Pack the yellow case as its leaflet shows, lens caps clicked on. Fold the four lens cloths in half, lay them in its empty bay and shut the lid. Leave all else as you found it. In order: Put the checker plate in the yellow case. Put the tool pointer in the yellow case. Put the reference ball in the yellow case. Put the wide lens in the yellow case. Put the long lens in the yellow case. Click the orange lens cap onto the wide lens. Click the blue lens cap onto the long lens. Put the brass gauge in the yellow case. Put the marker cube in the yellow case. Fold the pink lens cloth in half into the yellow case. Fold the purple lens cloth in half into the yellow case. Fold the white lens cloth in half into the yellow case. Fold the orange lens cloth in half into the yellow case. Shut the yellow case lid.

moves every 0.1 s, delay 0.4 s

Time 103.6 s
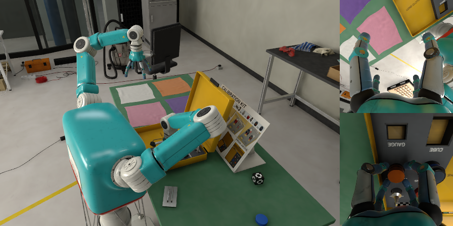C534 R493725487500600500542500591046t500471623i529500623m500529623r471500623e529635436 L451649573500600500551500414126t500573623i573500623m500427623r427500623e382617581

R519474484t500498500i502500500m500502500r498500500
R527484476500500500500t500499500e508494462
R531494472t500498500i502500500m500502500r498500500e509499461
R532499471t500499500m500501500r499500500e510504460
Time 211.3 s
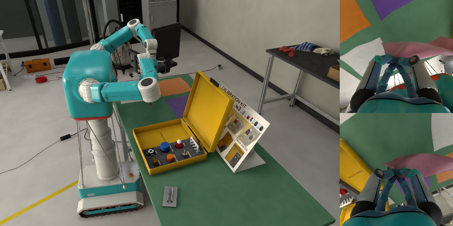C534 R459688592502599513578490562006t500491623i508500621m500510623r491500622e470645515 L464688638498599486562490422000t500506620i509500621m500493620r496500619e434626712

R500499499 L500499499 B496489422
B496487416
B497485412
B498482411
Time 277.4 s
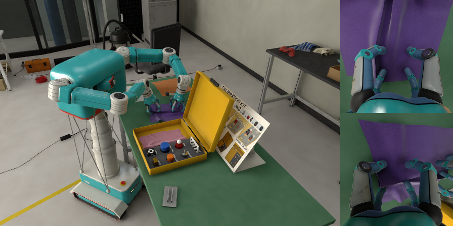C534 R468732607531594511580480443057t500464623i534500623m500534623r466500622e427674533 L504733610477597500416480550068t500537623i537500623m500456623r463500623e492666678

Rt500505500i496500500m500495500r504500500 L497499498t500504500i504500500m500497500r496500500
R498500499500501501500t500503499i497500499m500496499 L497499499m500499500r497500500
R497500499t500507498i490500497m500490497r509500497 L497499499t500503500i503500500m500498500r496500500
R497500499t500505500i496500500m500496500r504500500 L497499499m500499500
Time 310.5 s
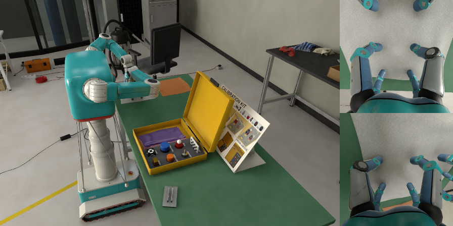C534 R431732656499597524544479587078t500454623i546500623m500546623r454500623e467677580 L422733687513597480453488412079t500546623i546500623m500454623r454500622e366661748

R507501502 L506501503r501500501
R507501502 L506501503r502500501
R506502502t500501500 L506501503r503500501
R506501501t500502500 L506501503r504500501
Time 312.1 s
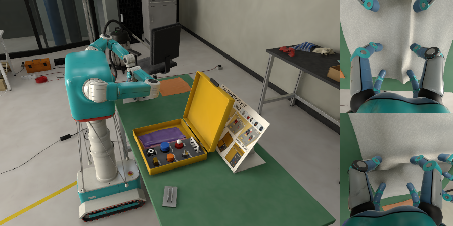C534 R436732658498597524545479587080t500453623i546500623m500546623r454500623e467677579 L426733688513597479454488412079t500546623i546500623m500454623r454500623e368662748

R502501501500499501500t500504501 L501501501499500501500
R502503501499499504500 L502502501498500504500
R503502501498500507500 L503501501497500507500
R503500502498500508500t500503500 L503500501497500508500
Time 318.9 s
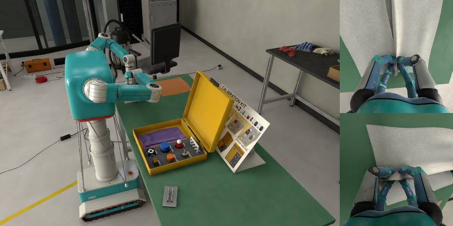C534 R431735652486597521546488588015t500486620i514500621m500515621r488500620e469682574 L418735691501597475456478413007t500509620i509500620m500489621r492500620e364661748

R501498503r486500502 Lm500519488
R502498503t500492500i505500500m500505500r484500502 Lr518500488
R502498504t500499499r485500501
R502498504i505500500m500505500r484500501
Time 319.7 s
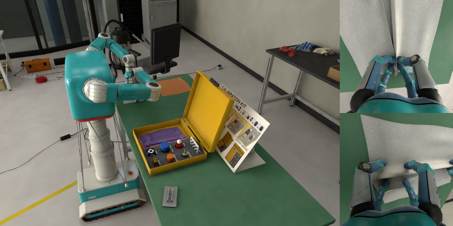C534 R432733654485597520546489588053t500463624i530500623m500530623r468500623e468681576 L418735691501597475456478413007t500509621i509500620m500489621r492500620e364660748

hold
Rr494500501
Rr495500501
Rr496500501
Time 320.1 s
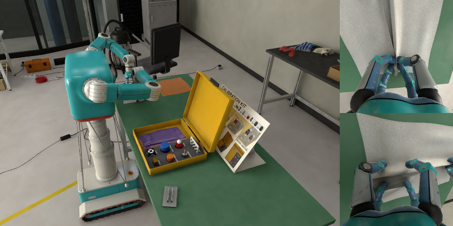C534 R432732655484597520547490587055t500465623i534500623m500534623r460500623e468681577 L418734691501597475456478413007t500509621i509500620m500489621r492500620e364660748

Rr497500501
Rr497500501
R501501501r498500501
Rr499500502
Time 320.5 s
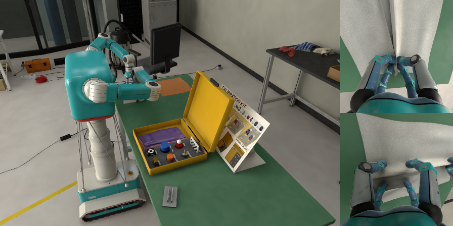C534 R432732655484597520547490587056t500465623i535500623m500535623r460500623e468681577 L418735691501597475456478413007t500509621i509500620m500489621r492500620e364661748

R500501501
R498501500r499500502
R496501500r500500501
R495501499
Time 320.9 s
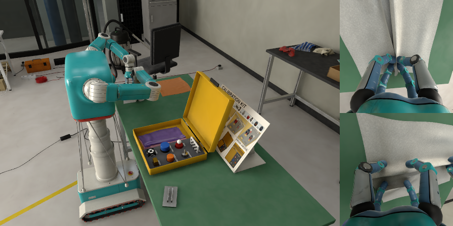C534 R433733655485597520548490587056t500465623i535500623m500535623r462500623e468681577 L418735691501597475456478413007t500509621i509500620m500489621r492500620e364661748

R494501498r502500500
R493501498r503500500
R494501498r504500500
R494501498r504500500
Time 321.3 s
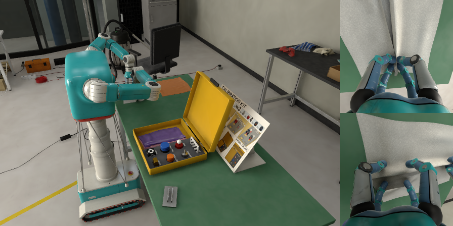C534 R432732655485597520547489587056t500465623i535500623m500535623r461500624e468680577 L418735691501597475456478413007t500509621i509500620m500489621r492500620e364660748

R494501498r505500500
R493501498
R493501498
R493501498r504500499
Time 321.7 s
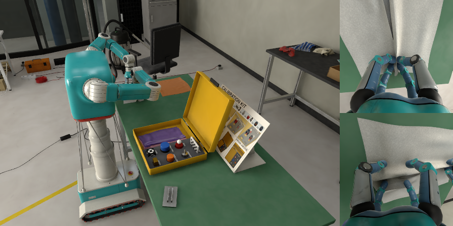C534 R431732655485597520547489587056t500465623i535500623m500535623r462500624e468681577 L418735691501597475456478413007t500509621i509500620m500489621r492500620e364661748

R493501498r504500499
R493500498r504500499
R494500499
R495500499r502500500
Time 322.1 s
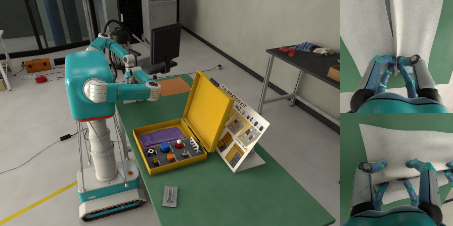C534 R429732654485597520547489587056t500465623i535500623m500535623r464500624e467681577 L418735691501597475456478413007t500509621i509500620m500489621r492500620e364660748

R495500499r501500500
hold
Rr500500501
hold
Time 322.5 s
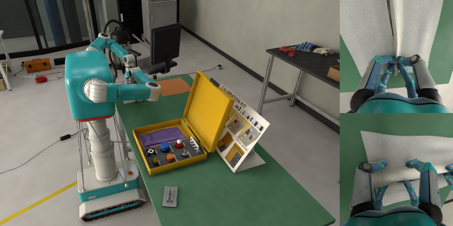C534 R427733653485597520547489587056t500465623i535500623m500535623r467500623e467682577 L418735691501597475456478413007t500509621i509500620m500489621r492500620e364660748

Rr499500501
R498500500500499499500t500502499i497500499m500497499r502500500
R499500500501499497500t500506498i492500498m500491498r508500498
R499499499502500495500t500501500i499500500m500499500r501500500
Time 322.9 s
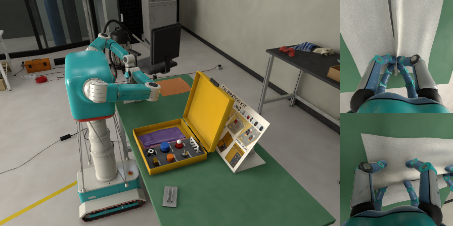C534 R427733653485597520547489587056t500465623i535500623m500535623r467500623e467682578 L418735691501597475456478413007t500509621i509500620m500489621r492500620e364660748

R500499499503500495500t500505499i493500498m500493498r508500498
R502499499502500496500t500500501i500500501m500499501r500500501
R502499499t500503501i498500501m500498501r501500501
R502499499t500503500i496500500m500496500r504500500
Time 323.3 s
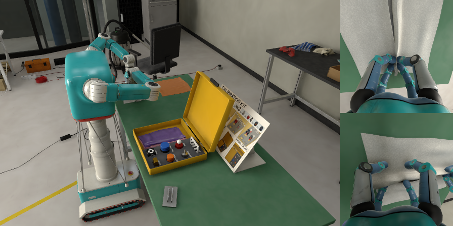C534 R426733653488597521546487588048t500469622i531500622m500530622r470500622e467681578 L418735691501597475456478413007t500509621i509500620m500489621r492500620e364661748

R502499499t500501500i499500500m500499500r501500500
R502499499t500504500i496500500m500496500r504500500
R502499499i497500501
R502500499t500504501m500496501r504500501
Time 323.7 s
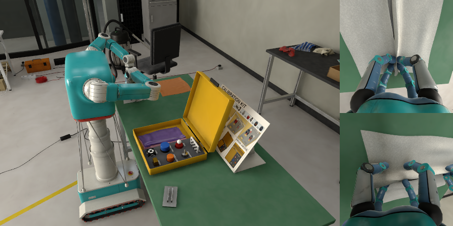C534 R427733653492597523546483587045t500471623i529500623m500528623r472500623e467680578 L418735691501597475456478413007t500509621i509500620m500489621r492500620e364660748

R503500499t500504500i496500500m500496500r504500500
R503500499t500505500i495500500m500495500r504500500
R502499498t500505500i495500500m500495500r504500500
R501499498t500505500i495500500m500495500r505500500
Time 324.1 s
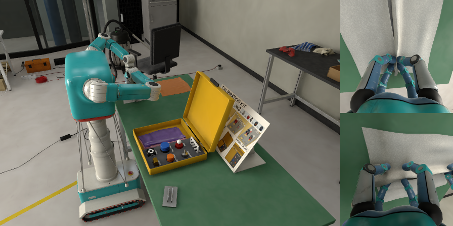C534 R428733652492597523546483587038t500474623i526500623m500525623r475500623e468681577 L418735691501597475456478413007t500509621i509500620m500489621r492500620e364660748

R501499499m500497500r503500500
R501500499t500507497i489500496m500489495r510500496
R502500499t500502500i498500500m500497500r502500500
R502499499t500504501i496500501m500496501r503500501
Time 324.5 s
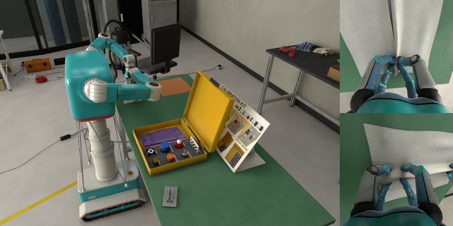C534 R430734652492597523546483587026t500480623i520500623m500520623r480500623e468681576 L418735691501597475456478413007t500509621i509500620m500489621r492500620e364660748

R502499499r501500502
R502499498t500504500i496500500m500496500r504500500
R502500498t500504500i495500500m500496500r505500500
R502500499t500507496i489500495m500489495r510500495
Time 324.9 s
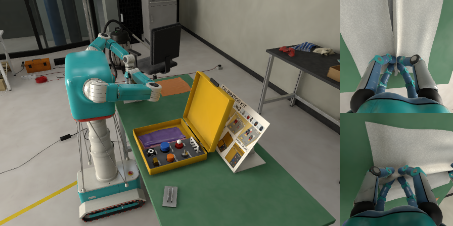C534 R430734651492597523546483587014t500485622i514500622m500513621r486500621e469681575 L418735691501597475456478413007t500509621i509500620m500489621r492500620e364660748

R502500499t500513492i480500488m500481488r518500489
R502500499t500517489i474500482m500475482r523500484
Ri475500483m500477484
Rt500516491m500479486r521500486
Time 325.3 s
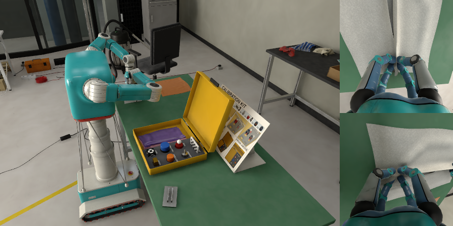C534 R431734651492597523546483587009t500489623i512500624m500512624r489500623e469681574 L418735691501597475456478413007t500509621i509500620m500489621r492500620e364660748

hold
hold
hold
R500498499 L499497500501500499500
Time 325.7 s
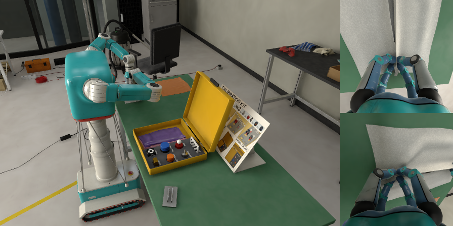C534 R432734651492597523546483587003t500491622i510500622m500507621r491500622e469681574 L418735691501597475456478413007t500509621i509500620m500489621r492500620e364661748

R500497499 L499495500501500498500
R500494500 L500493499501500496500
R499492501499500499500 L500490499502500495500
R499489501i477500485 L500488499
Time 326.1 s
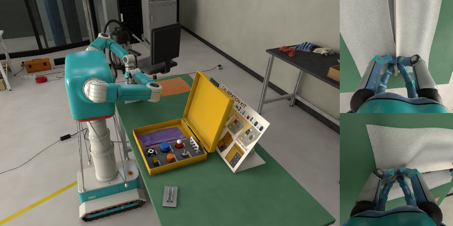C534 R432734651492597523546483587003t500491622i510500622m500507621r491500622e469681574 L418735691501597475455478413007t500509621i509500620m500489621r492500620e364661748

R499487500 L500486499501500499500
R499486500499500499500 L500485499501500500500t500489493
R499485500 L500485498501500500500
R500482499499500500500 L500483498501500500500
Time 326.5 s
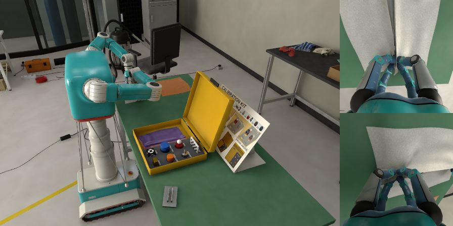C534 R432732651493597522546483587003t500491622i509500622m500507621r491500622e469680575 L418732690507597477454483413006t500509620i509500620m500489621r492500620e363659748

R501480498498500500500 L501480498502500500500
R501478498498500499500 L502477497502500501500
R501477497498500499500 L502476497502500501500
R502476497498500499500 L502477496502500501500
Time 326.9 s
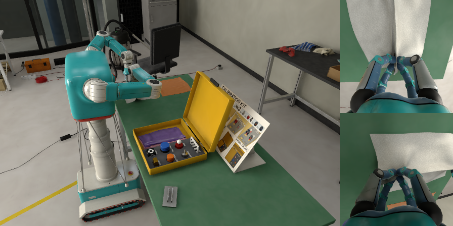C534 R432726651493597521545484588003t500491622i509500623m500507621r491500622e470677576 L419726690507597478454484413006t500509620i509500620m500489621r492500620e362656748

R502476496497500499500 L502477495502500501500
R502475495 L502475494502500501500
R503474493498500500500 L503474493502500500500
R504473492498500499500 L504473491502500500500
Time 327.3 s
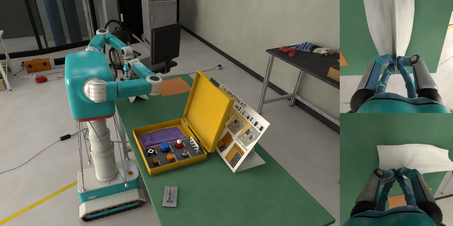C534 R432718650494598519545486588003t500491622i509500623m500507621r491500622e470671577 L419718689506598481454486412006t500509620i509500620m500489621r492500620e364653748

R504474492498500499500 L504474491502500501500
R502478493498500499500 L504478492
R502484494 L503484494501500501500
R501491497499500500500 L501491497
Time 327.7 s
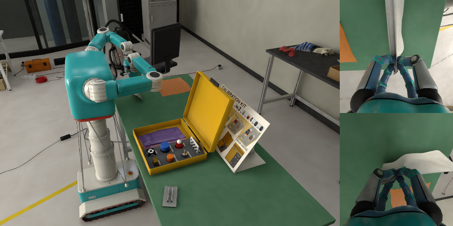C534 R434707648495599515545489589003t500491622i509500623m500507621r491500622e471665577 L421706686505599485454489412006t500509620i509500620m500489621r492500620e367650747

hold
L499499500
hold
hold
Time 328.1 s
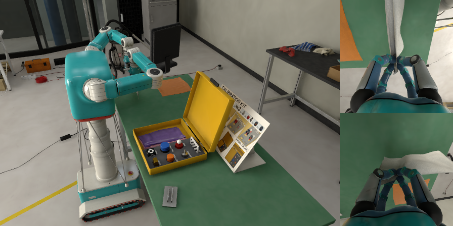C534 R435699645496599513545490589003t500491622i509500623m500507621r491500622e472660576 L422699684504599487455490411006t500509620i509500620m500489621r492500620e373648746

hold
hold
hold
hold
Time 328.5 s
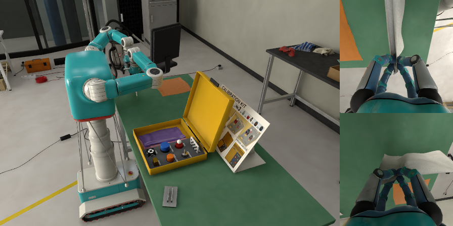C534 R435699645496599513545491589003t500491622i509500623m500507621r491500622e472659576 L422698684504599487455490411006t500509620i509500620m500489621r492500620e374648746

hold
hold
hold
hold
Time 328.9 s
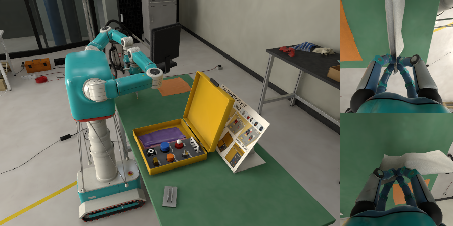C534 R435699645496599513545491589003t500491622i509500623m500507621r491500622e472659576 L422698684504599487455490411006t500509620i509500620m500489621r492500620e374648746

B500500496
B499500488
B499500476
L499498499 B499499465
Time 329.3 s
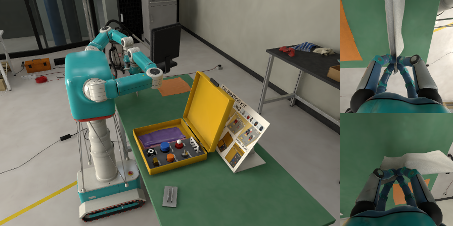C534 R435699645496599513545491589003t500491622i509500623m500507621r491500622e472659576 L422698684504599487455490411006t500509620i509500620m500489621r492500620e374648746

B498498455
R501499499 L501499499 B497497446
B497496438
R499499499 B497494431
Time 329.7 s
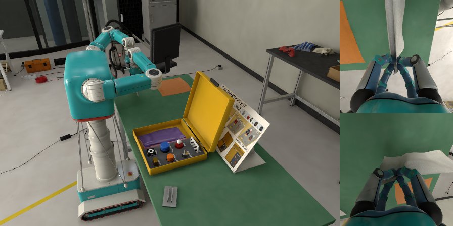C534 R436699643496599513548491587003t500491622i509500623m500507621r491500622e471659573 L424698682503599487452490413006t500509620i509500620m500489621r492500620e378648746

B497492425
R500499499500501500500 B497490420
L500499500 B497488418
B497486416
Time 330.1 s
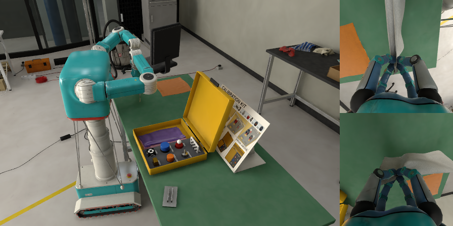C534 R441698633499599513562491578003t500491622i509500623m500507621r491500622e465659560 L436698673501599486438490422006t500509620i509500620m500489621r492500620e398648745

B498483414
Lr517500489 B499481415
L500499499e499496501 B500479421
B501477429
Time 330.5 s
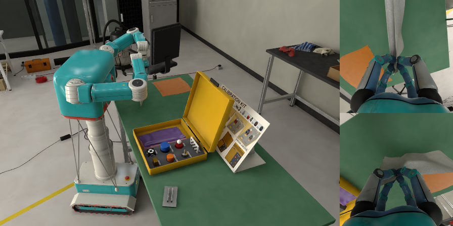C534 R445699620501599513576490564002t500491622i509500623m500507621r491500622e453659542 L448698661498599486424490435006t500508620i509500620m500489621r492500620e427648738

B501474439
B500472453
B500470462
B500469467
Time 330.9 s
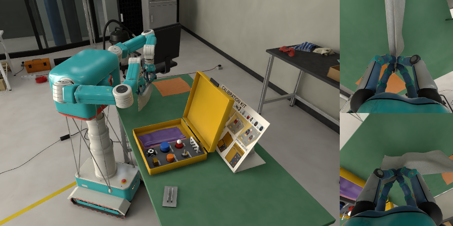C534 R446699602505599512590491542002t500491622i509500623m500507621r491500622e436659526 L460698641495599487410490457006t500508620i509500620m500489621r493500620e456647722

B500467479
L500499501 B500467489
hold
R498498502500499500500
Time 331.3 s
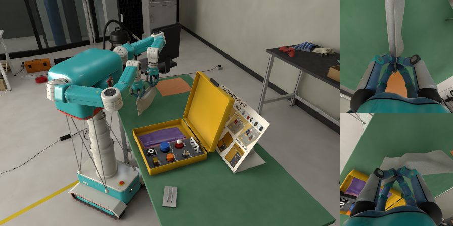C534 R446698593506599512595491530002t500491622i509500622m500507621r491500622e423659518 L464698630493599488405490469006t500508620i509500620m500489621r493500620e475647708

R499499501
L500499501
hold
hold
